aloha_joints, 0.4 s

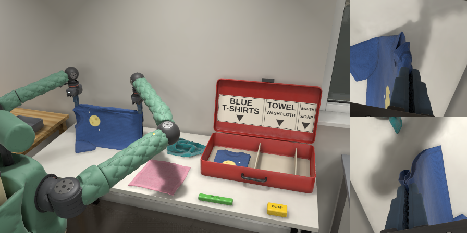R joints 100 32 -85 76 95 -102 -45, 925 -183 234, 2 0 -100, -100 0 -2, 3. L joints 100 38 -84 77 95 -102 -50, 923 267 233, 1 0 -100, 100 0 1, 3. Torso joints 459. Base. Camera -817 -1023 1146, 84 30 -44, 32 -95 -3
[1.750, 0.667, -1.472, 1.342, 1.650, -1.789, -0.878, 0.03, 1.753, 0.567, -1.476, 1.335, 1.655, -1.776, -0.792, 0.03, 0.459, 0.000, 0.000, 0.000]

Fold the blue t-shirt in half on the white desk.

[1.795, 0.626, -1.449, 1.261, 1.626, -1.817, -0.920, 0.00, 1.800, 0.531, -1.458, 1.254, 1.639, -1.798, -0.835, 0.01, 0.459, 0.000, 0.000, 0.000]
